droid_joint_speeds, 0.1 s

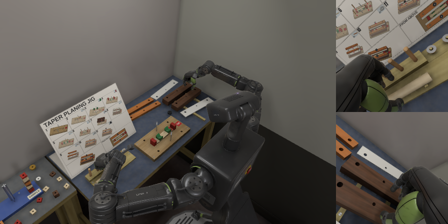R joints 81 71 -77 80 80 -57 10, 560 -479 137, 1 0 -100, 100 -1 1, 27, tips 15 18 124, 15 76 125, 7 43 74, -10 40 66, -21 39 60. L joints 106 63 -123 118 51 -52 71, 483 271 66, 0 0 -100, -100 0 0, 25, tips 15 -19 124, 15 -74 126, 7 -44 74, -10 -40 66, -22 -39 60. Torso joints 429. Base. Camera -189 710 1204, 44 -58 -68, -75 -65 7

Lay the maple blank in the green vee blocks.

[0.00, 0.00, 0.00, 0.00, 0.00, 0.00, 0.00, 0.72, 0.000, 0.000, 0.000, 0.000, 0.000, 0.000, 0.000, 0.000, 0.000, 0.000, 0.000, 0.000, 0.000, 0.000, 0.000, -0.15, -0.02, 0.00, -0.04, -0.16, 0.07, 0.09, 0.76, 0.001, -0.024, 0.000, 0.000, 0.019, 0.000, 0.000, 0.000, 0.000, 0.000, 0.000, 0.000, 0.000, 0.000, 0.000, 0.000, 0.000, 0.000, 0.00]
